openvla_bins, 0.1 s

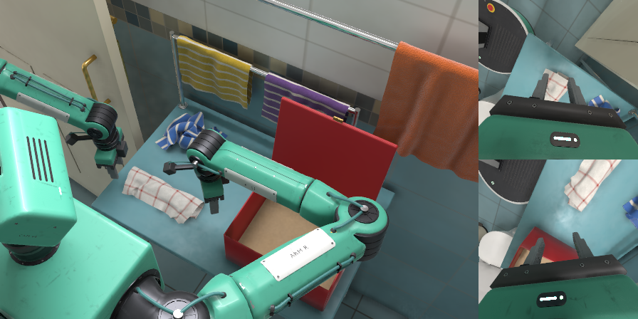R -70 98 1352, 1 57 82, -22 -80 56, 59. L -348 23 1514, 1 58 82, 12 -81 57, 40. Base. Camera 1328, -1 -57 -82

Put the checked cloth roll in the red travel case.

125 127 130 128 133 135 163 130 129 129 128 130 131 129 128 128 128
